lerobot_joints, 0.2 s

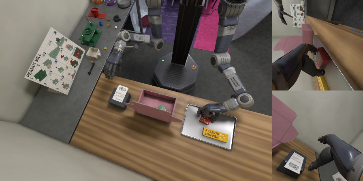R joints -11 25 45 113 28 -65 -38, 566 -320 219, 67 1 -74, 74 1 67, 96, tips 15 -12 123, 21 106 124, 4 106 125, -13 107 122, -28 104 102. L joints 21 40 11 57 49 -91 -140, 618 279 25, 69 -13 -72, 17 99 -2, 69, tips 15 -5 125, 24 -89 125, 6 -89 125, -10 -40 66, -21 -39 60. Torso joints 552. Base. Camera 886 52 1008, -30 -25 -92, -33 93 -14
{"right_j1.pos": -11.1, "right_j2.pos": 25.1, "right_j3.pos": 44.6, "right_j4.pos": 112.6, "right_j5.pos": 28.2, "right_j6.pos": -65.3, "right_j7.pos": -37.8, "right_grip.pos": 100, "right_thumb_x.pos": 15.0, "right_thumb_y.pos": -12.1, "right_thumb_z.pos": 123.1, "right_index_x.pos": 21.1, "right_index_y.pos": 105.7, "right_index_z.pos": 124.2, "right_middle_x.pos": 4.0, "right_middle_y.pos": 106.3, "right_middle_z.pos": 125.3, "right_ring_x.pos": -12.5, "right_ring_y.pos": 106.7, "right_ring_z.pos": 121.6, "right_little_x.pos": -28.1, "right_little_y.pos": 104.4, "right_little_z.pos": 102.2, "left_j1.pos": 20.5, "left_j2.pos": 39.8, "left_j3.pos": 10.6, "left_j4.pos": 57.2, "left_j5.pos": 49.2, "left_j6.pos": -91.0, "left_j7.pos": -140.3, "left_grip.pos": 72, "left_thumb_x.pos": 14.8, "left_thumb_y.pos": -4.7, "left_thumb_z.pos": 124.6, "left_index_x.pos": 23.8, "left_index_y.pos": -88.8, "left_index_z.pos": 125.5, "left_middle_x.pos": 6.3, "left_middle_y.pos": -88.9, "left_middle_z.pos": 125.3, "left_ring_x.pos": -9.8, "left_ring_y.pos": -40.3, "left_ring_z.pos": 65.7, "left_little_x.pos": -21.5, "left_little_y.pos": -38.6, "left_little_z.pos": 59.7, "t1.pos": 551.5, "forward.pos": 0.0, "left.pos": 0.0, "turn_left.pos": 0.0}

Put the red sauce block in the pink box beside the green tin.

{"right_j1.pos": -11.1, "right_j2.pos": 25.1, "right_j3.pos": 44.6, "right_j4.pos": 112.6, "right_j5.pos": 28.3, "right_j6.pos": -65.3, "right_j7.pos": -37.8, "right_grip.pos": 100, "right_thumb_x.pos": 14.9, "right_thumb_y.pos": -12.0, "right_thumb_z.pos": 123.1, "right_index_x.pos": 21.1, "right_index_y.pos": 105.6, "right_index_z.pos": 124.3, "right_middle_x.pos": 3.9, "right_middle_y.pos": 106.3, "right_middle_z.pos": 125.3, "right_ring_x.pos": -12.6, "right_ring_y.pos": 106.7, "right_ring_z.pos": 121.6, "right_little_x.pos": -28.2, "right_little_y.pos": 104.3, "right_little_z.pos": 102.2, "left_j1.pos": 20.5, "left_j2.pos": 39.8, "left_j3.pos": 10.6, "left_j4.pos": 57.2, "left_j5.pos": 49.2, "left_j6.pos": -91.0, "left_j7.pos": -140.2, "left_grip.pos": 66, "left_thumb_x.pos": 14.8, "left_thumb_y.pos": -8.7, "left_thumb_z.pos": 124.6, "left_index_x.pos": 23.8, "left_index_y.pos": -83.8, "left_index_z.pos": 125.5, "left_middle_x.pos": 6.3, "left_middle_y.pos": -83.9, "left_middle_z.pos": 125.3, "left_ring_x.pos": -9.8, "left_ring_y.pos": -40.4, "left_ring_z.pos": 65.8, "left_little_x.pos": -21.2, "left_little_y.pos": -38.6, "left_little_z.pos": 59.8, "t1.pos": 551.5, "forward.pos": 0.0, "left.pos": -0.1, "turn_left.pos": 0.0}
